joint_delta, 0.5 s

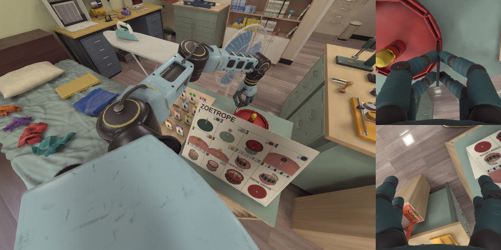R joints 128 55 -106 110 -65 97 144, 418 -216 355, 0 0 -100, 0 100 0, 112, tips 19 -66 131, 19 66 131, -19 66 131, -19 -66 131. L joints 93 40 -110 57 -78 76 115, 597 338 136, 1 -1 -100, -18 98 -1, 0, tips 18 7 130, 19 -7 131, -19 -8 130, -19 6 131. Torso joints 753. Base. Head 59 54. Camera 92 63 623, 30 50 -81, 85 -52 0

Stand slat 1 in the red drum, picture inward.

L483494499491498484497500t500486492i500525486m500522486r500477486 B500500500 E499500
